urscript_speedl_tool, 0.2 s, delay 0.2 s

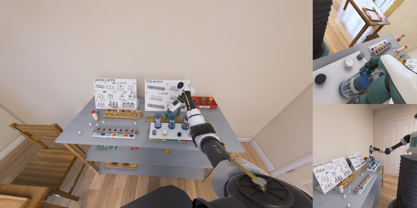R 122 572 531, 0 100 0, -92 0 -38, 60, tips 15 9 124, 24 85 125, 6 84 126, -10 40 66, -21 39 60. Base. Head -22 40. Camera 723, 0 64 76, 100 0 0

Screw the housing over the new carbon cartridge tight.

speedl(in_tool([0.000, 0.000, 0.000, 0.00, 0.01, 0.02]), a=5)
rq_move(122)
set_thumb([0.000, 0.010, 0.000])
set_index([0.000, -0.015, 0.000])
set_middle([0.000, -0.010, 0.000])
set_ring([0.000, 0.000, 0.000])
set_little([0.000, 0.000, 0.000])
set_base([0.000, 0.000, 0.00])
set_head([0.00, 0.00])
